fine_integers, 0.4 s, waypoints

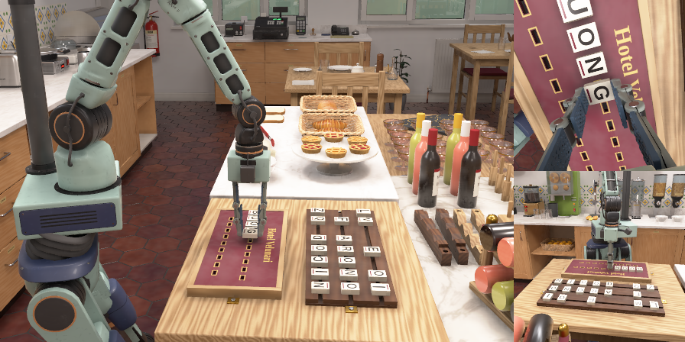R 394 -78 49, -1 0 -100, 95 -30 0, 35. Base. Camera 131 -1329 629, 21 92 -33, 97 -22 -1
39361,-7815,4933,25344,18560,-106,3469,0,0,0

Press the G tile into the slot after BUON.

39373,-7833,3928,25425,18449,-106,2589,-3,-4,0
